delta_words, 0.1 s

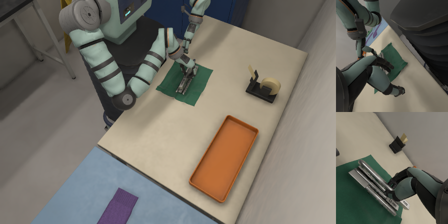R 78 829 708, -1 100 -1, 91 0 -41, 10, tips 13 29 104, 18 51 104, 3 52 104. L 88 825 879, 0 100 0, 36 0 93, 56, tips 12 -6 104, 18 -73 105, 3 -74 105. Base. Camera 883, -1 85 52, 100 1 0

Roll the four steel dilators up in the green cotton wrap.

R left 1 up 1 near 2 close 10t502515494i499492497m500496499 L right 0 tipaway 0 open 1t500499500i500500500m500499500 B500500500
